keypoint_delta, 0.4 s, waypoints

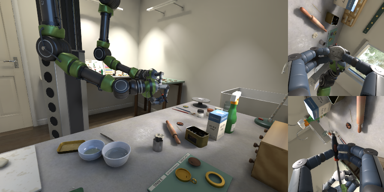R 116 178 665, 75 49 45, -61 77 18, 5, tips 0 -12 128, 12 11 130, -12 10 130. L 93 139 768, 34 42 -84, 48 -85 -23, 29, tips 0 23 128, 12 -23 131, -12 -23 131. Base. Camera 360, 1 25 97, 100 -5 0

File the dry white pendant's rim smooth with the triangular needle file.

R496492527496503501503495499t500509495i500492496m500492495 L499499500495513505509488498t500488494i500510496m500510495 B500500500
